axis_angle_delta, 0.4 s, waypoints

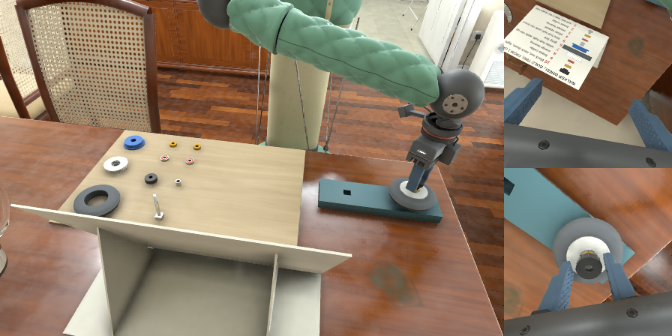R 833 205 84, 0 0 -100, -72 69 0, 39. L 934 76 512, 30 -33 -90, 5 94 -33, 110. Camera 1414 -126 578, -77 -5 -64, -7 100 1

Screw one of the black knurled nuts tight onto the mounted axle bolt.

right position: -0.1 0.0 -0.1; rotation: -0.47 0.54 0.70 0.1; gripper: 2.0
left position: 0.0 0.0 0.0
